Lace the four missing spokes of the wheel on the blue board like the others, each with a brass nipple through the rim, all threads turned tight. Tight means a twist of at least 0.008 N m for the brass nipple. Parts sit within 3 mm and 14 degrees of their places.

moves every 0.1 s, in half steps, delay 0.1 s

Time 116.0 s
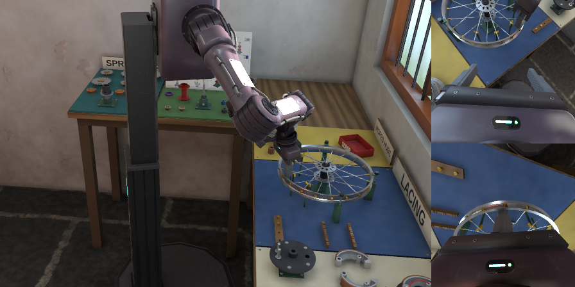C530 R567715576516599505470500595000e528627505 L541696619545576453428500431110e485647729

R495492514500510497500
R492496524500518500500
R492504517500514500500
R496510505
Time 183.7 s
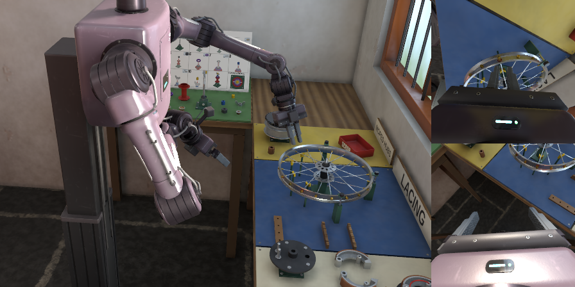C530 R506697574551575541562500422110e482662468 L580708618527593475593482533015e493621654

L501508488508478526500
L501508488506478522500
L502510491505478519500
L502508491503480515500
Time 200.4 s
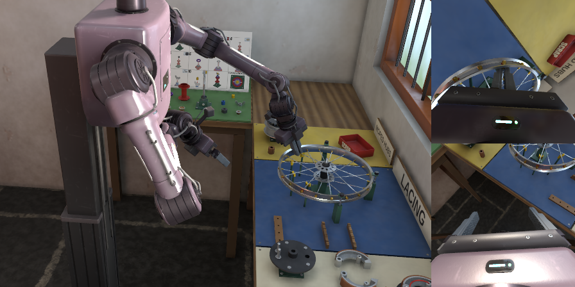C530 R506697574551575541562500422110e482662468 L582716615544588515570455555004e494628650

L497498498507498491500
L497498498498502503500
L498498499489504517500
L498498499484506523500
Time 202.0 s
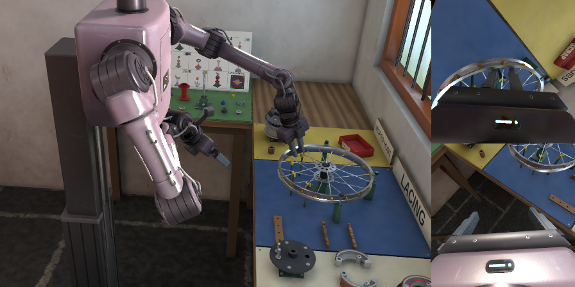C530 R506697574551575541562500422110e482662468 L581717615532595506577470556024e498627648

L491478498
L485460496
L474448495498500499500
L462442496493500499500
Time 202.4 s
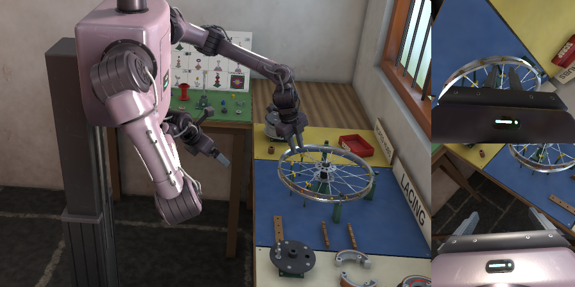C530 R506697574551575541562500422110e482662468 L578709615532594506577470556024e495624651

L443444502483502499500
L428448505474504500500
L424450507472504501500
L427452506473502502500
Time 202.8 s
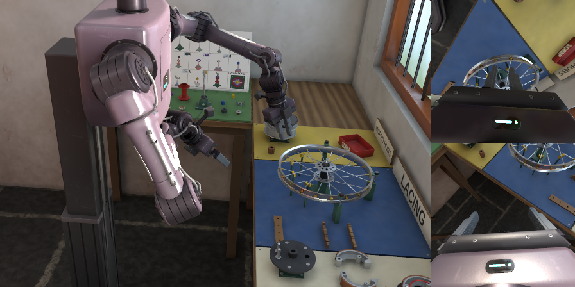C530 R505697575551575541562500422110e482662468 L565698616532594490578480559024e481613662

L442462503479502501500
L460474499484502501500
L478486498490502500500
hold
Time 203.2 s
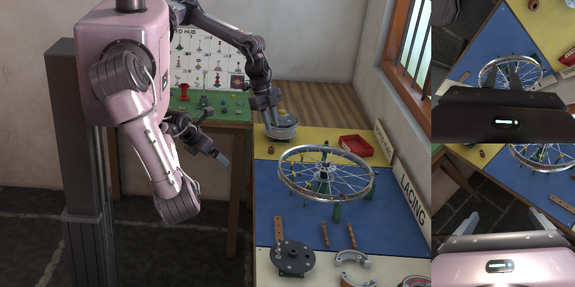C530 R505697574551575541562500422110e482662467 L555692617531592478579487560024e472603666

hold
hold
hold
hold
hold
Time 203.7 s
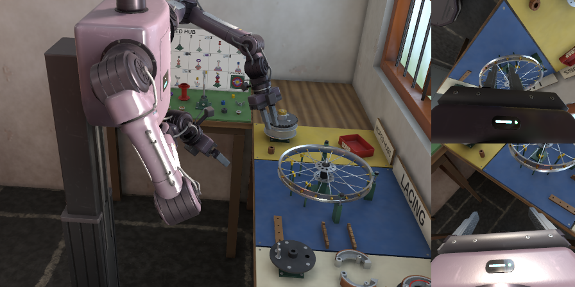C530 R506697574551575541562500422110e482662467 L555692617531592477579488560024e472603666

L498500499
hold
hold
hold
hold
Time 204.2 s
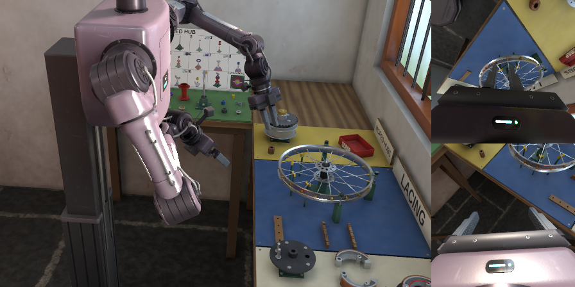C530 R506697574551575541562500422110e482662467 L556692617531592477579488560024e472603666

hold
hold
hold
hold
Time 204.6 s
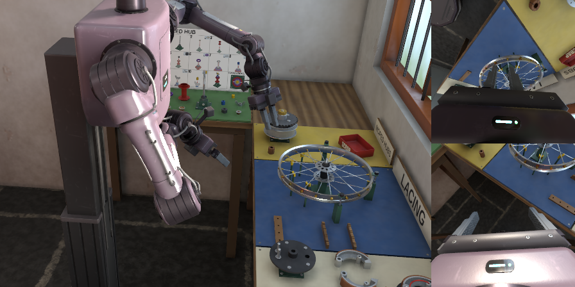C530 R506697574551575541562500422110e482662467 L556692617531592478579488560024e472603666

hold
hold
hold
hold
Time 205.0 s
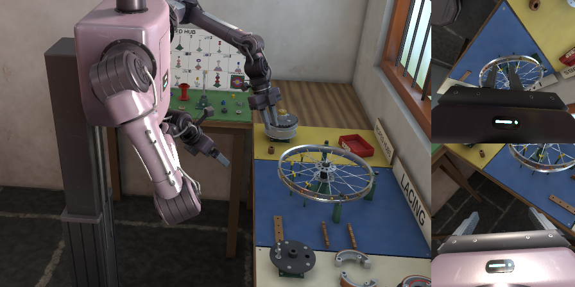C530 R506697574551575541562500422110e482662467 L556692617531592478579488560024e472603666

done
